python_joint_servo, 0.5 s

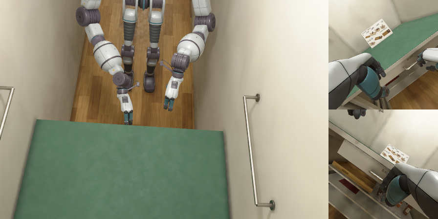R joints 23 17 -41 77 -34 -26 65, 732 -44 703, 50 9 -86, 85 15 51, 14, tips 21 41 153, 30 75 155, 6 74 154. L joints 20 23 -21 106 12 -64 20, 678 173 865, 18 -2 -98, -98 12 -18, 36, tips 21 -30 153, 30 -86 155, 6 -86 155. Torso joints 569. Base. Camera 1506 -3 2385, -46 9 -88, -2 99 11
right.servo_j([0.409, 0.298, -0.721, 1.347, -0.599, -0.454, 1.140])
right.gripper.move(0.014)
right.move_thumb(0.021, 0.041, 0.153)
right.move_index(0.030, 0.075, 0.155)
right.move_middle(0.006, 0.074, 0.154)
left.servo_j([0.346, 0.403, -0.363, 1.842, 0.209, -1.112, 0.353])
left.gripper.move(0.036)
left.move_thumb(0.021, -0.030, 0.153)
left.move_index(0.030, -0.086, 0.155)
left.move_middle(0.006, -0.086, 0.155)
torso.move(0.569)
base.move(0.000, 0.000, 0.000)

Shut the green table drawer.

right.servo_j([0.420, 0.295, -0.723, 1.328, -0.590, -0.447, 1.138])
right.gripper.move(0.015)
right.move_index(0.030, 0.076, 0.155)
right.move_middle(0.006, 0.078, 0.156)
left.servo_j([0.347, 0.402, -0.363, 1.838, 0.210, -1.111, 0.353])
left.move_index(0.030, -0.087, 0.155)
left.move_middle(0.006, -0.087, 0.155)
